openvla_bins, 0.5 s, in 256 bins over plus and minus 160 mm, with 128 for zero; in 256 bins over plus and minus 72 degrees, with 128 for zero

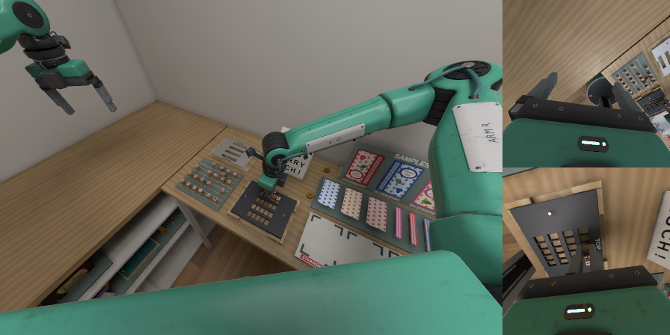R 67 87 601, 0 65 76, 50 -66 56, 13. L -479 -176 499, 0 65 76, 99 -9 8, 110. Camera 564, 0 -65 -76

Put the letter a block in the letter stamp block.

127 131 131 128 128 128 19 128 128 128 128 128 128 255
